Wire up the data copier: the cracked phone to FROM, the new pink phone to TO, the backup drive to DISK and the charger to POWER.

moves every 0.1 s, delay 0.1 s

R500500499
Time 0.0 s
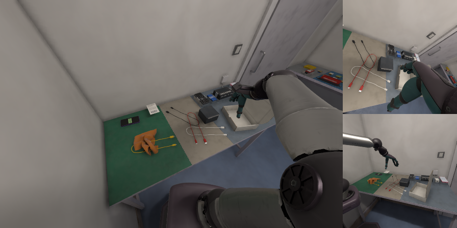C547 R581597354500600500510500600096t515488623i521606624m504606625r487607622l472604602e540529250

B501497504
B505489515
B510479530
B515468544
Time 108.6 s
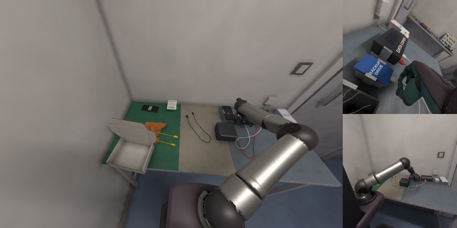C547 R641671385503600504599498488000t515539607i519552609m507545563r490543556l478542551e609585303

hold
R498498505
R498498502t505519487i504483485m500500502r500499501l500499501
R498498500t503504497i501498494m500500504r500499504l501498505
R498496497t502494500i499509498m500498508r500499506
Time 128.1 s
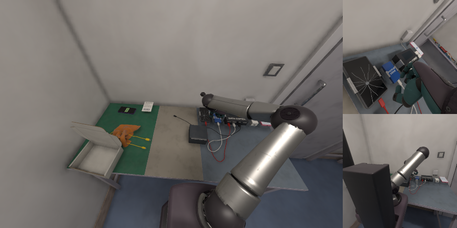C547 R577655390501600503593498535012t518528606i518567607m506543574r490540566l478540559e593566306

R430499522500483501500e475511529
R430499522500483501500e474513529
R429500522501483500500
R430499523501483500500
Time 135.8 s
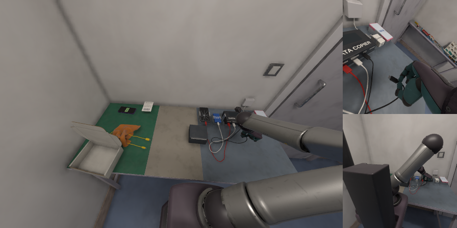C547 R619653344501600504600499505000t517538606i519551608m507545563r489542556l478542551e600551266

R570513487500507499500
R571515495500506499500
R571515499500505499500t502515491i503486490
R570515502500505499500t503518489i504484488
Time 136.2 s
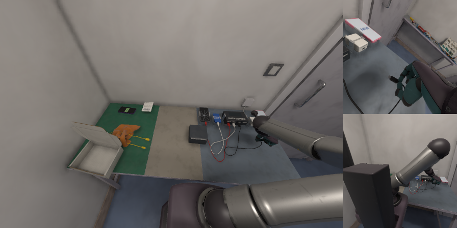C547 R642657340502600503600498497000t517538606i519551608m507545563r489542556l478542551e606557262

R570515503500505499500t503520487i504482486e524533507
R569515504500505499500t504522485i505480484e524535508
R566515504500505499500t504523484i505480483
R556513503500504499500i505479483
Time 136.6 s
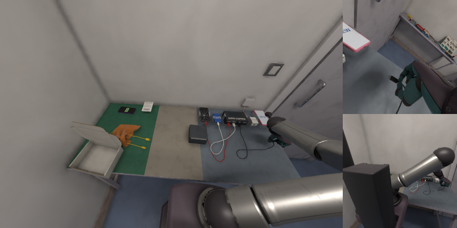C547 R665662341502600503600498491000t517538606i519551608m507545563r489542556l478542551e614567264

R544510502500503499500t504523483i505479482
R527505501t504524482i505478481
Rt504523484i505479483
Rt503519487i504482486m500500499r500501499l500500499
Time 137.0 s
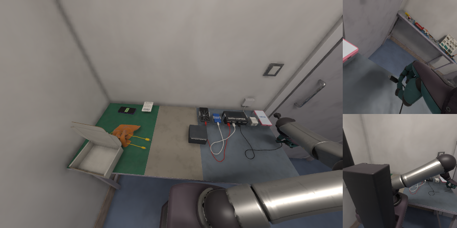C547 R678666342502600503599498488000t517538606i519552608m507545563r489542556l478542551e618575267

Rt502515491i503486490m500500498l500501499
Rt502513492i503487491m500500499
hold
hold
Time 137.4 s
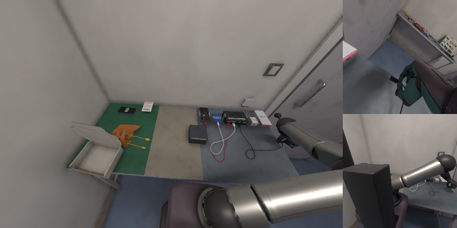C547 R679666342503600503599497488000t517538607i519552608m507545562r490543555l478543550e619576268

hold
R497499500
hold
hold
hold
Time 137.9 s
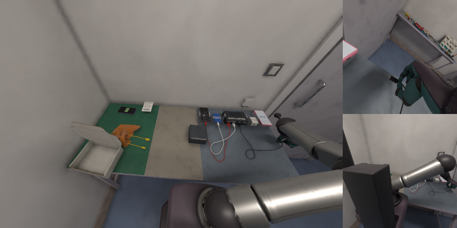C547 R679666342503600503599497488000t517538607i519552608m507545562r490543555l478543550e618576268

hold
R499501508
R500505518
R501509532
R502513541
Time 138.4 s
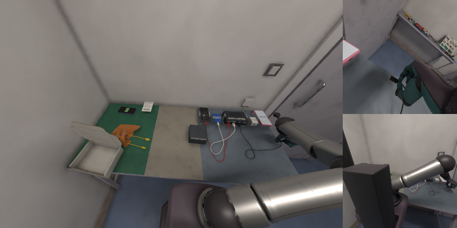C547 R679667344503600503599498488000t517538607i519552608m507545562r490543555l478543550e619577270

R502512544
R502510543
R502506537
R501503530
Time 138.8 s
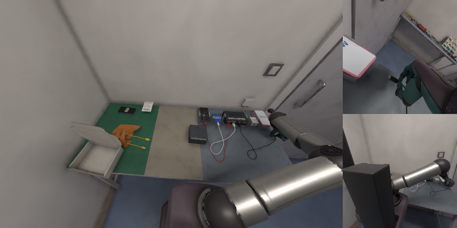C547 R680671358503600502599498488000t517538607i519552608m507545562r490543555l478543550e619585281

R500501519
hold
R500499503
hold
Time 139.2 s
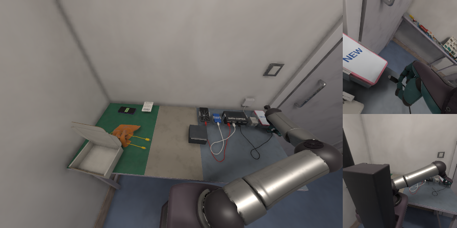C547 R680672365503600503599498488000t517538607i519552608m507545562r490543555l478543550e618589288

hold
hold
R499499500501500497500
R499499501500500494500
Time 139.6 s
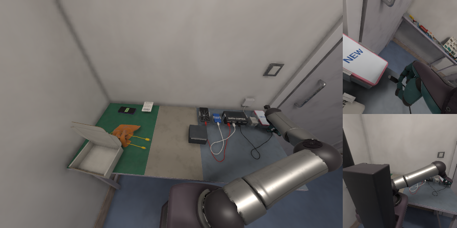C547 R680672366503600503599497488000t517538607i519552608m507545562r490543555l478543550e618590288

R498499503500500491500
R498498504499500490500
R499498504499500490500
R499499503500500491500
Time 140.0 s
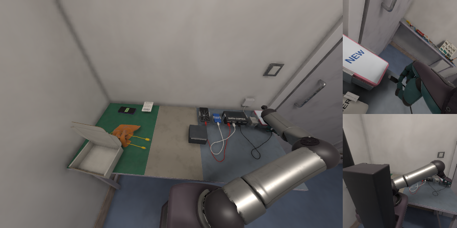C547 R681672367512599502599488488000t517538607i519552608m507545562r490543555l478543550e617588290

R499499502500500494500
hold
hold
hold
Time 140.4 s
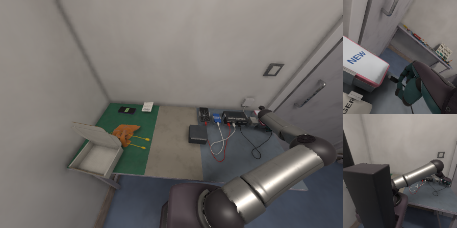C547 R681672368518598502598482488000t517538607i519552608m507545562r490543555l478543550e616588292

R499498502
R498497505
R498498507
R499498507
R500499505
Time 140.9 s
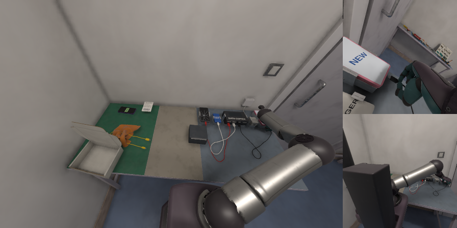C547 R681671369518598502598482488000t517538607i519552608m507545562r490543555l478543550e616588293

R500500503
R500501501
R500502501t503516490i504485489m500500501l500499500
R501502501t503518488i504483487
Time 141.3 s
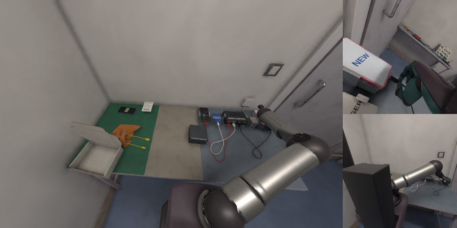C547 R681672370518598502598482488000t517538607i519552609m507545562r490543555l478543550e615589294

R501502502t504520486i505481485
R500500502t504523484i505479482
R498498503t505524482i506478480
R497496503t505525481i506477479
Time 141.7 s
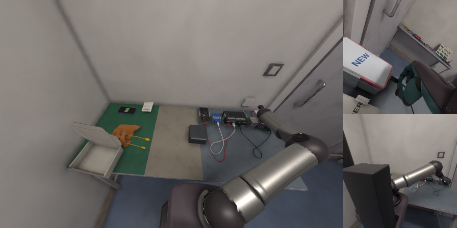C547 R682673371518598502598482488000t517538607i519552609m507545563r490543555l477542550e616590295

R497495504
R497495507
R497496509
R496497511
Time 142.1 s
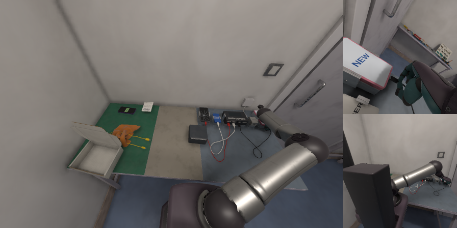C547 R681672371518598502598482488000t517539607i519552609m507545563r490543555l477542550e615590295

R496497513
R496497513
hold
hold
